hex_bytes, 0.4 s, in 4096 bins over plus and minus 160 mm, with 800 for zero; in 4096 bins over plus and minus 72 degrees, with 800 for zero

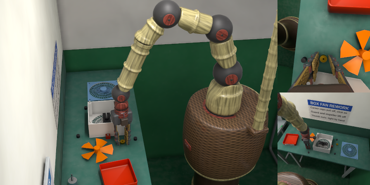R -78 1322 1440, 0 100 0, -93 0 -36, 33. Base. Camera 1344, 0 59 81, 100 0 0

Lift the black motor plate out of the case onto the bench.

802803751800800800BFB800800800
